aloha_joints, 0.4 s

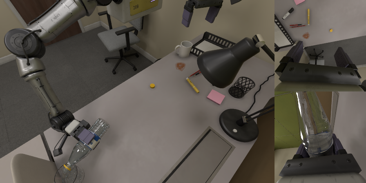R joints 14 79 -60 76 55 52 -70, 458 -599 116, 94 33 0, 1 -4 -100, 59. L joints 97 11 -77 99 -82 101 68, 444 -49 401, 1 -3 -100, -38 -93 3, 94. Torso joints 337. Camera 689 -540 633, -47 36 -80, 64 77 -3
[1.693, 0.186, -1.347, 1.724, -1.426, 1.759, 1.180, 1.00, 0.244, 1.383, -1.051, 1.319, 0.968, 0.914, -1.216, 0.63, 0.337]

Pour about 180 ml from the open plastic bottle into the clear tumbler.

[1.697, 0.184, -1.364, 1.730, -1.425, 1.741, 1.212, 1.00, 0.245, 1.390, -1.051, 1.323, 0.969, 0.913, -1.191, 0.58, 0.336]
